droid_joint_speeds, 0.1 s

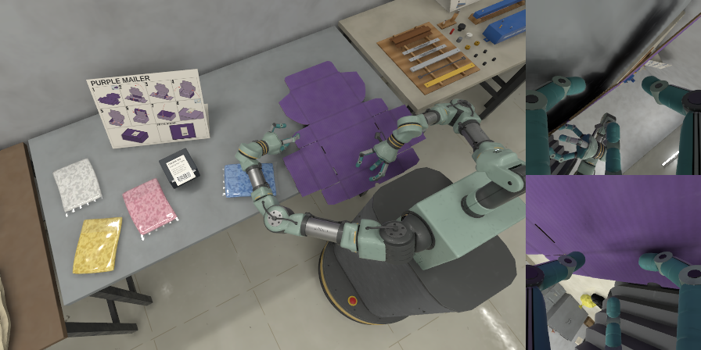R joints 68 31 -73 130 -125 88 29, 341 12 827, -8 52 -85, -78 -56 -27, 70, tips 0 -44 147, 35 21 145, -38 22 146. L joints 59 45 -50 61 -76 85 -33, 618 231 861, 21 -91 -37, 94 9 32, 72, tips 0 45 147, 38 -22 146, -38 -22 146. Torso joints 249. Base. Camera 26 657 1978, 39 -20 -90, -46 -89 0

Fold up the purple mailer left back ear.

[0.00, 0.00, 0.00, 0.00, 0.00, 0.00, 0.00, 0.49, 0.000, 0.000, 0.000, 0.000, 0.000, 0.000, 0.000, 0.000, 0.000, -0.07, -0.08, 0.01, 0.33, -0.04, -0.34, 0.39, 0.49, 0.000, 0.000, 0.000, 0.000, 0.000, 0.000, 0.000, 0.000, 0.000, 0.000, 0.000, 0.000, 0.00]
